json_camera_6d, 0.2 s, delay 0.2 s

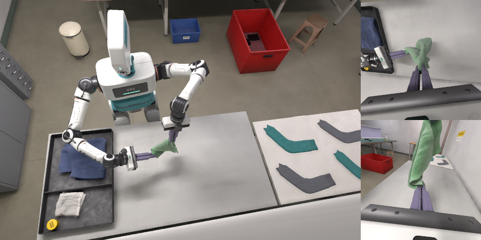R -159 209 1278, 86 -5 51, 30 85 -43, 3. L -44 103 1129, -17 66 74, 93 -14 34, 7. Base. Camera 1429, 7 -45 -89
{"right": {"position": [-0.159, 0.209, 1.278], "rotation": [0.417, -0.519, -0.746, 0.300, 0.853, -0.426], "gripper": 0.003}, "left": {"position": [-0.044, 0.103, 1.129], "rotation": [-0.326, -0.741, 0.587, 0.931, -0.143, 0.336], "gripper": 0.007}, "base": [0.000, 0.000, 0.000]}

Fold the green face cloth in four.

{"right": {"position": [-0.184, 0.200, 1.248], "rotation": [0.611, -0.534, -0.584, 0.298, 0.839, -0.455], "gripper": 0.000}, "left": {"position": [-0.030, 0.109, 1.150], "rotation": [-0.215, -0.692, 0.689, 0.945, 0.032, 0.326], "gripper": 0.008}, "base": [0.000, 0.000, 0.000]}
